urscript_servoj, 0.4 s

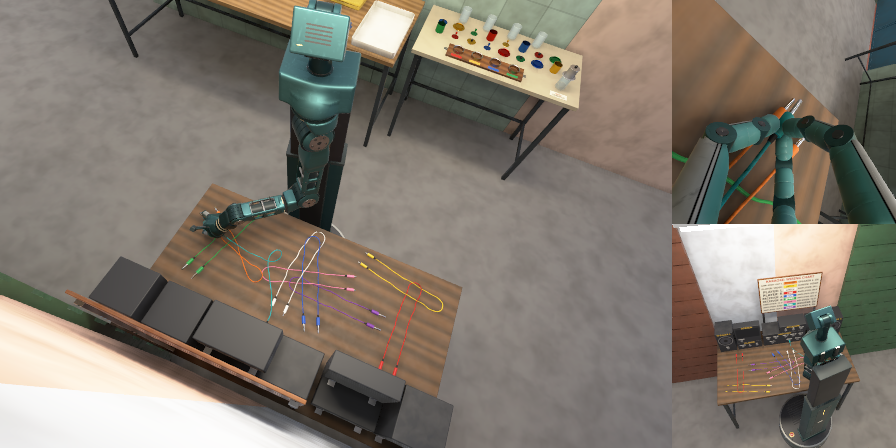R joints 61 -4 96 -8 -51 113, 170 -401 51, -46 -61 -65, -89 26 38, 8, tips 0 -14 152, 6 4 150, -13 8 153. Torso joints 738. Base. Camera 804 85 1374, -48 3 -88, -14 98 11
servoj([1.0677, -0.0652, 1.6839, -0.1460, -0.8928, 1.9726])
rq_move(241)
set_thumb([0.000, -0.014, 0.152])
set_index([0.006, 0.004, 0.150])
set_middle([-0.013, 0.008, 0.153])
set_torso([0.738])
set_base([0.000, 0.000, 0.0000])

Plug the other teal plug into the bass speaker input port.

servoj([1.1349, -0.0257, 1.5982, -0.1469, -0.8472, 1.9745])
rq_move(255)
set_thumb([0.000, -0.010, 0.151])
set_index([0.007, 0.004, 0.150])
set_middle([-0.008, 0.004, 0.150])
set_base([0.000, 0.000, 0.0003])
